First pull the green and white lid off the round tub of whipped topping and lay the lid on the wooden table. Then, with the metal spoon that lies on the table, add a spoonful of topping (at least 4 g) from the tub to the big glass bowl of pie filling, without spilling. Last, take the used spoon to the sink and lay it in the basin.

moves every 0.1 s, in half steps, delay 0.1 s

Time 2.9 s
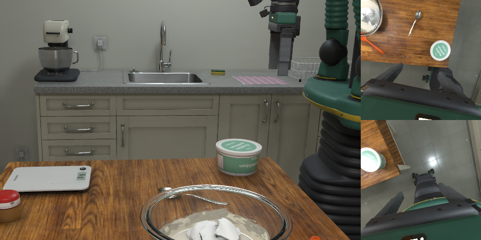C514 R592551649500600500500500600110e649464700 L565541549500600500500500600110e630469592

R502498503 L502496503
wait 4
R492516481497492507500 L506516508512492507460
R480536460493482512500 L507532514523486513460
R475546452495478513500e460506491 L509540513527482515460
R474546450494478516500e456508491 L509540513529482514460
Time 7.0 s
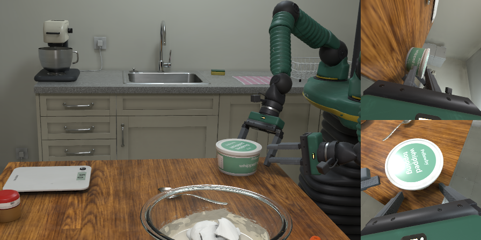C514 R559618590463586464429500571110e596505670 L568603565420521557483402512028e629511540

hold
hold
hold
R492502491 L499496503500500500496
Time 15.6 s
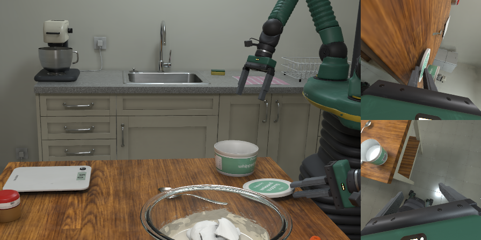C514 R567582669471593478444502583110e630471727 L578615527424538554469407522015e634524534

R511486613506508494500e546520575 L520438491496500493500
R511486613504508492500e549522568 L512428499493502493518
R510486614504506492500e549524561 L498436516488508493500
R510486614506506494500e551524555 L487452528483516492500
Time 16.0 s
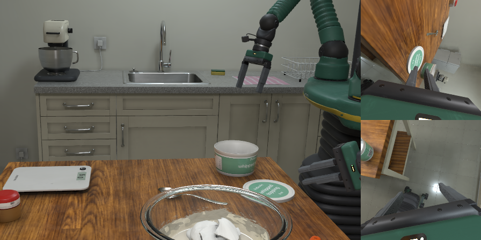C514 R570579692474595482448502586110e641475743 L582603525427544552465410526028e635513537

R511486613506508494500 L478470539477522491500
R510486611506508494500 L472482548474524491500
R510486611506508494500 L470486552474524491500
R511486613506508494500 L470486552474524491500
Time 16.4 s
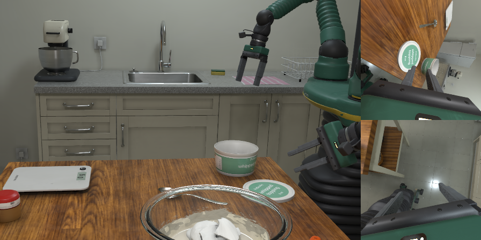C514 R571577715477596486452501588110e652481754 L576597534438557554465418546033e629500546

R511486613506508494500 L470486552474526491500
R510486607506508494500 L470486552474526491500
R508490569504506495500 L469484550474524491500
R505494528 L469484550474524491500
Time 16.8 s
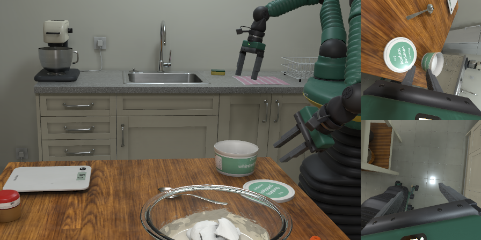C514 R573575737481598490457501590110e659485759 L569595545452571552470431566033e623491557

L468486548475524488500
L468486548475524488500
L469486547474526491500
L470486549474526491500
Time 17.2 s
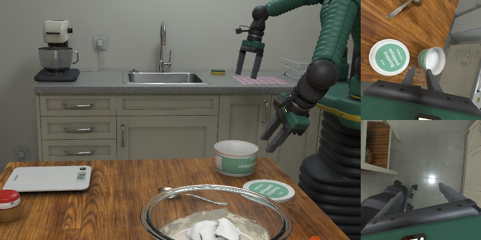C514 R573574738481598491458500591110e660485759 L562593555467583545479447582033e619483570

L469484547474524491500
R503498501 L468484548474524491500
L468484546474524491500
L468484546474524491500
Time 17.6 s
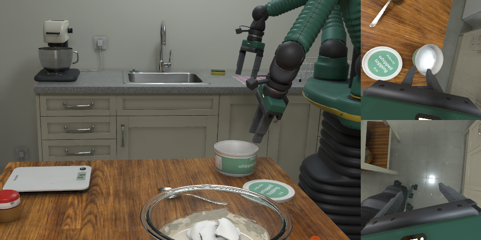C514 R573575739481598491458500591110e660485759 L555590565480592533492465593033e616479581

L468484546474524491500
L468484546474526491500
L467484544474526491500e477504555
L467484544474524491500
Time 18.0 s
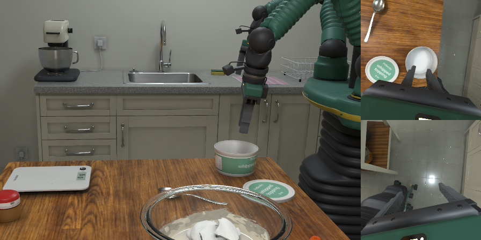C514 R573575739481598491458500591110e660485759 L548587575491598517508483598033e613478592

L468484546474524491500
L470484542476522492500
L482488527485514496500
hold
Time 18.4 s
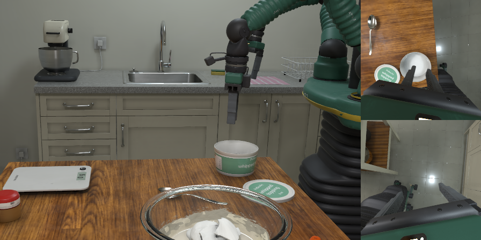C514 R573575739481598491458500591110e660485759 L541584584499600501524500597033e608479603

hold
hold
hold
hold
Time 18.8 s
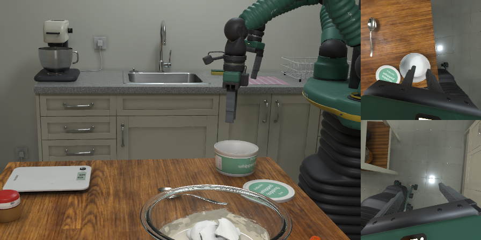C514 R573575739481598491458500591110e660485759 L541584584499600500525500597033e608480604

R502496496 L502498496
hold
L502498496
hold
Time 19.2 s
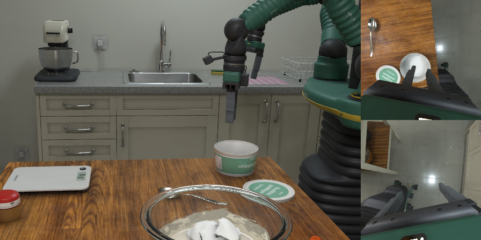C514 R573574738481598491458500591110e660485759 L541584584499600500525500597033e608480604

hold
hold
B501507500
B502520500
L502500492 B503534500
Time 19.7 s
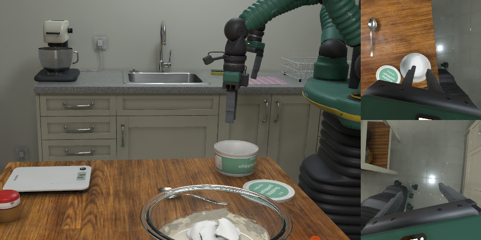C514 R573575738481598490458501591110e660485758 L541584584499600499525501597033e608480603

R501492480 L501504480502500499500 B503546500
B504555500
B505558500
B505556500
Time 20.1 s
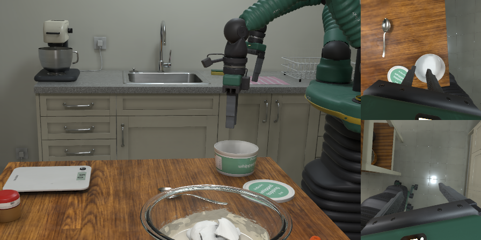C514 R572575719481598490458501591110e658484738 L539584564500600499525501597033e605480583

B504549500
B504540500
B503527501
B501513501
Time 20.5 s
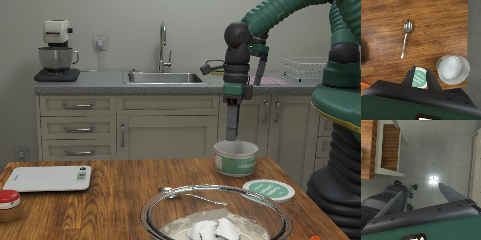C514 R569574695481598492458500591110e656485717 L537585540500600500525500597033e604480562

B505508500
B516514499
B527523499
B534530500
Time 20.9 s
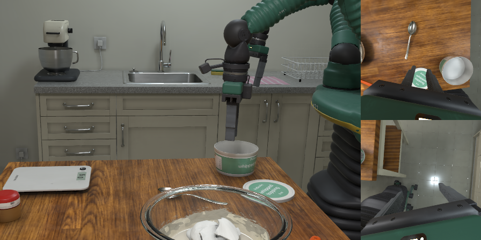C514 R568574693481598490458501591110e653485712 L535583538499600499525501597033e601480557

B535531500
B529526499
B517515499
hold
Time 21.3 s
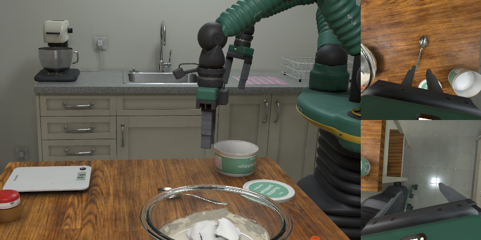C514 R551575677482598491458500591110e639485699 L518586522500600500525500597033e586480544

hold
hold
hold
hold
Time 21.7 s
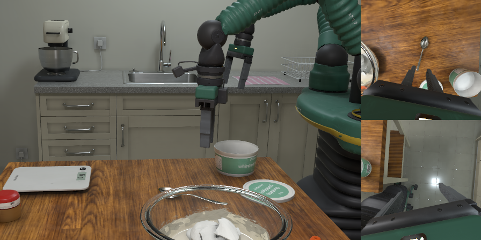C514 R552574678481598491458500591110e638485698 L519584524499600500525501597033e585479544

hold
hold
L507496496
hold
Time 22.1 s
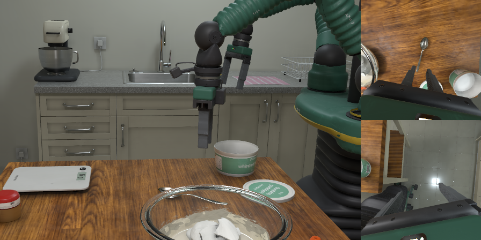C514 R551575677481598491458500591110e638485698 L518585523500600500525500597033e585480543

hold
L500534500
L499572498
L499590496500502500500
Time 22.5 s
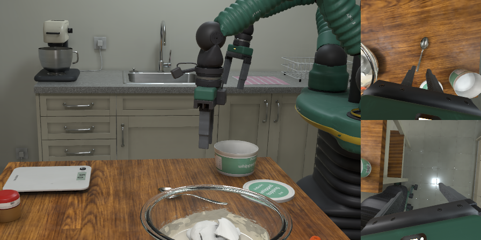C514 R551575678481598491458500591110e638485698 L518587523500600500525501597033e584481543

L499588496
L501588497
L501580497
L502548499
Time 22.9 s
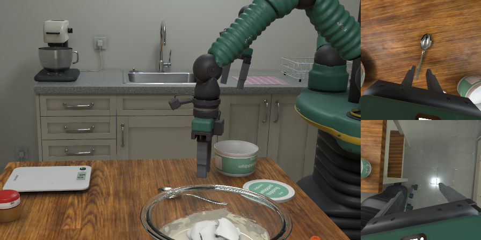C514 R551575678481598491458500591110e638485698 L517606523500600500526500597033e575489542

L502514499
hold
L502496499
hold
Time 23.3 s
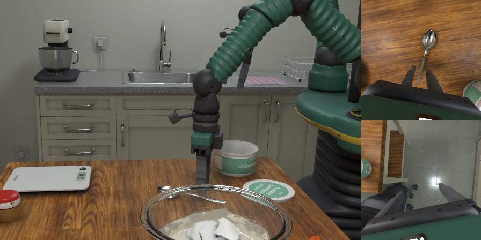C514 R551575678481598491458500591110e638485698 L517613523500600500526500597033e573492541

hold
L499498503502502499500
L492500520502506499500
L485502539500508500500
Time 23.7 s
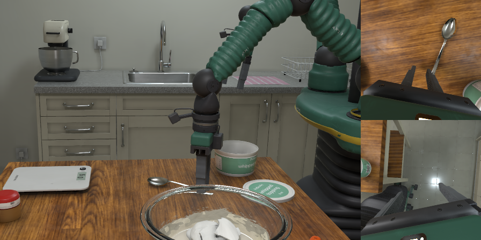C514 R551575678481598491458500591110e638485698 L517613523500600500526500596033e572492541

L480504550500510500500
L479506551501510502500
L486514536501508502500
L492522520
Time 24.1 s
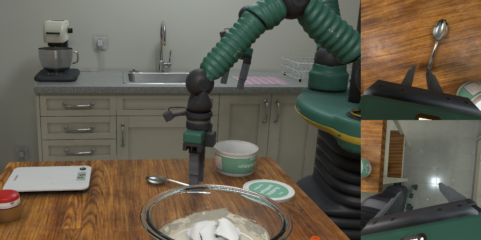C514 R551575678481598491458500591110e638485698 L513614532500600500533500594033e570494545

L499528506500502500500
L500528500
L501516497
L501508497
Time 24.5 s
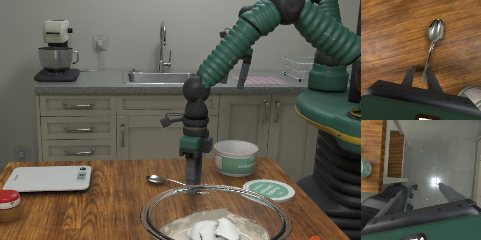C514 R551574678481598491458500591110e638485698 L512620535500600500535500594034e568498546

L501508497500500500466
hold
hold
hold
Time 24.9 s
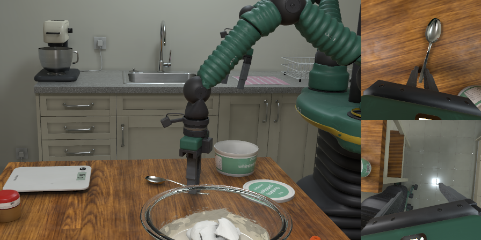C514 R551575678481598491458501591110e638485698 L512620536500600501535499594011e567498545

hold
hold
hold
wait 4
Le497504485
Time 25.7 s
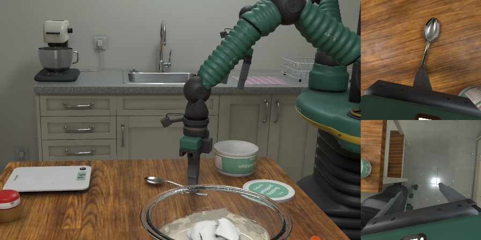C514 R551575678481598491458500591110e637485698 L512620536499600501535500594000e568498545

Le499504470
L504508495e501504466
L504484495e509492477
L504450495e520474491
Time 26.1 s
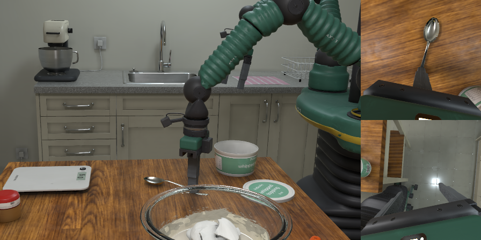C514 R551575678481598491458500591110e637485698 L512620535500600500535500594000e568498541

L501422497
L504412499
L511414505
L516418509
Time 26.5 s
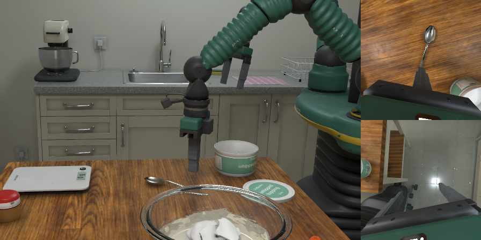C514 R551574678481598491458500591110e638485698 L512604535500600500535500594000e574490540

L524434510494506492500
L532452512487512480500
L540466516479516473500
L548474521478516471500
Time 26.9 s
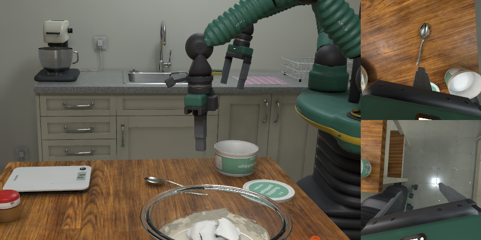C514 R551574678481598491458500591110e638485698 L517592538508600494540503592000e580484543

L552476523478516471500
L552476523478516471500
L552476523478516471500
L555478523478516471500
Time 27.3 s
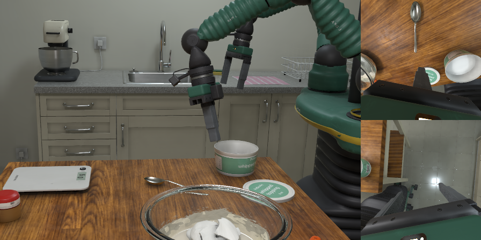C514 R551575678481598491458500591110e638485698 L527587543525594476552507585000e579485551

L552476523478518471500
L552474523478518471500
L552474523479516473500
L552474523479516473500
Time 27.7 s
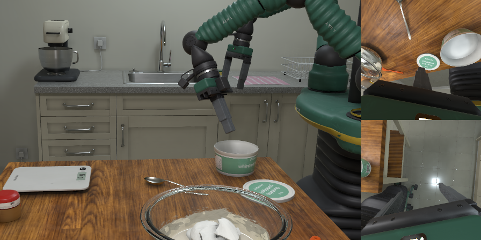C514 R551575678481598491458500591110e638485698 L538582548539582458564509577000e578487559

L552474523478516471500
L550472524478516471500
L549472522478516471500
L547472524479516473500
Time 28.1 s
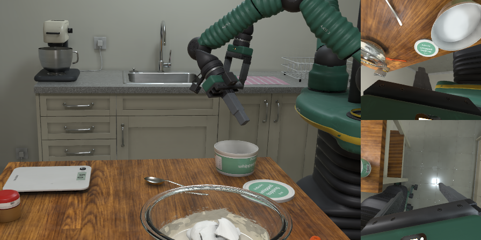C514 R551575678481598491458500591110e638485698 L548576554548566442574506567000e578490567

L548472525479516473500
L547472524479516473500
L535480515484512480500
L516490506
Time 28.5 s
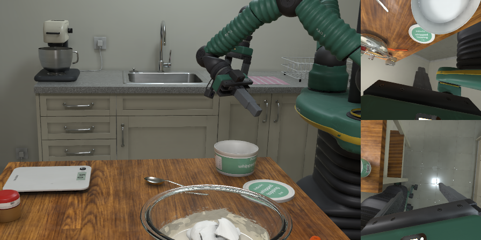C514 R551575678481598491458500591110e638485698 L558571559550546427582501557000e578493575

hold
hold
hold
hold
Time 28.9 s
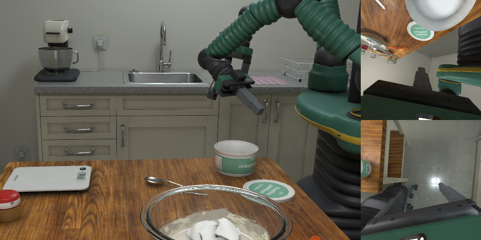C514 R551575678481598491458500591110e638485698 L558571560551544426583500556000e578494576

L485512488507494510536
L465526480516486520500
L453532474520484525500
L452532475521484527500
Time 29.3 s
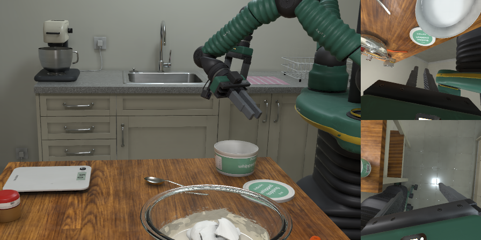C514 R551575678481598491458501591110e638485698 L554574557551554433579503562026e577494574

L454530475521484527500
L453528476521486527500
L454528478520486525500
L452530479521484527500
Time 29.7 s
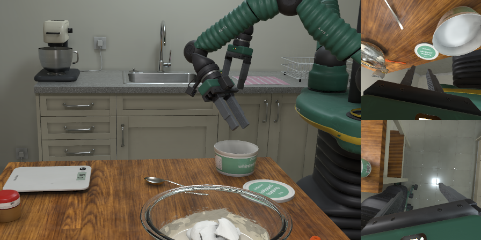C514 R551575678481598491458500591110e638485698 L543581552546571447570508571036e575492567

L451530478521484527500
L452528475521486527500
L452528475520486525500
L451528478520484525500
